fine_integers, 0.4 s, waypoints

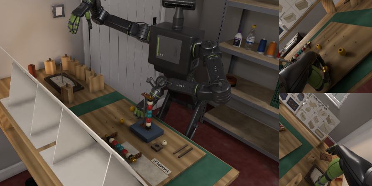R 417 -365 402, 0 0 -100, 100 0 0, 96, tips 15 -12 123, 21 106 124, 4 106 125, -13 107 122, -28 104 102. L 415 68 11, 1 1 -100, -94 34 -1, 9, tips 17 -29 106, 18 -62 108, 6 -44 72, -10 -40 64, -21 -40 57. Base. Camera 1345 712 817, -70 -51 -50, -61 79 5
41748,-36519,40152,-22204,-22198,21,9600,1496,-1203,12307,2111,10564,12424,395,10632,12533,-1254,10668,12163,-2815,10435,10223,41533,6792,1090,-17985,25579,6,883,1736,-2904,10586,1787,-6220,10755,618,-4353,7159,-971,-4000,6354,-2123,-3960,5716,0,0,0

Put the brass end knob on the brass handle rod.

41744,-36538,40149,-22206,-22199,21,9600,1492,-1200,12307,2112,10562,12425,393,10631,12533,-1256,10666,12164,-2816,10434,10224,40829,7714,5129,-19687,24319,-49,0,1736,-3517,10382,1976,-5328,10399,621,-4355,6677,-966,-3995,5889,-2015,-4059,5450,21,8,2
